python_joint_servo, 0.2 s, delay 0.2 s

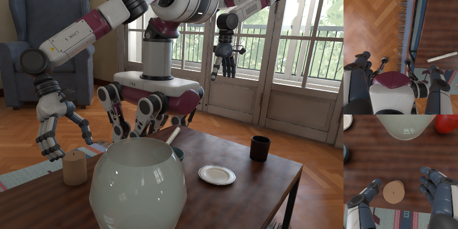R joints 107 53 -39 55 -71 74 138, 423 -767 126, 50 8 -87, 15 -99 0, 87, tips 0 -53 145, 23 51 147, 0 51 147, -23 51 147. L joints 139 2 61 118 85 60 26, 460 -35 248, 0 0 -100, 0 -100 0, 126, tips 0 76 145, 23 -74 147, 0 -74 147, -23 -74 147. Torso joints 8. Camera 1004 -1091 424, -59 75 -31, 78 63 5
right.servo_j([1.861, 0.925, -0.687, 0.959, -1.246, 1.289, 2.414])
right.gripper.move(0.087)
right.move_thumb(0.000, -0.053, 0.145)
right.move_index(0.023, 0.051, 0.147)
right.move_middle(0.000, 0.051, 0.147)
right.move_ring(-0.023, 0.051, 0.147)
left.servo_j([2.418, 0.031, 1.068, 2.067, 1.484, 1.054, 0.445])
left.gripper.move(0.126)
left.move_thumb(0.000, 0.076, 0.145)
left.move_index(0.023, -0.074, 0.147)
left.move_middle(0.000, -0.074, 0.147)
left.move_ring(-0.023, -0.074, 0.147)
torso.move(0.008)

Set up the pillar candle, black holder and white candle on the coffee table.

right.servo_j([1.832, 0.946, -0.663, 0.995, -1.238, 1.314, 2.347])
right.move_thumb(0.000, -0.054, 0.145)
left.servo_j([2.417, 0.031, 1.068, 2.066, 1.485, 1.053, 0.445])
